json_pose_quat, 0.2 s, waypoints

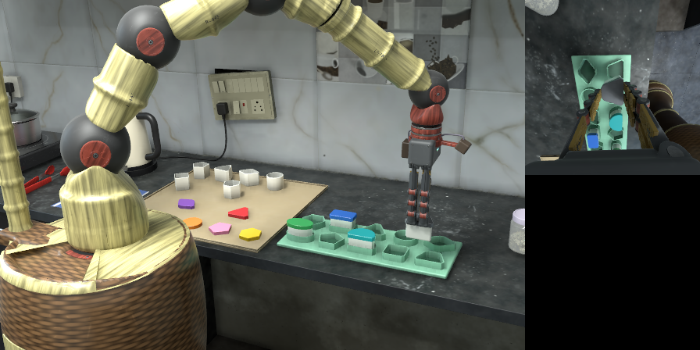R 517 -476 129, 0 2 -100, -100 -9 0, 46. Camera -731 -866 709, 79 51 -35, 53 -85 -5
{"arm": {"position": [0.517, -0.476, 0.129], "rotation": [0.005, -0.738, 0.674, 0.006], "gripper": 0.046}}

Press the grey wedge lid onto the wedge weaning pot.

{"arm": {"position": [0.510, -0.502, 0.112], "rotation": [0.000, -0.732, 0.681, 0.004], "gripper": 0.036}}
